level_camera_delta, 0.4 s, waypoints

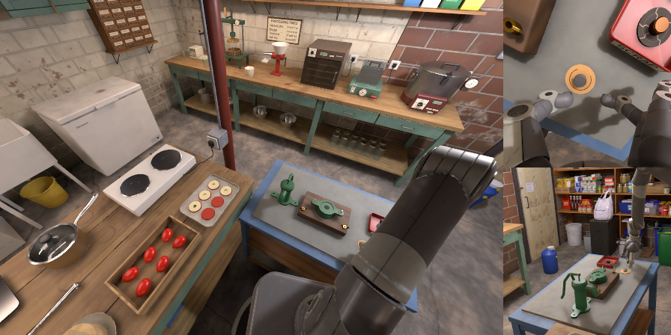R 590 917 305, 1 98 18, 100 0 -7, 44, tips 0 -35 158, 30 122 160, 0 32 160, -30 124 157. Base. Camera 1772, 0 74 68, 100 0 0

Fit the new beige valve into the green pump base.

R489510524499519500501t500500500i500504496m500500500r500500500 B500500500
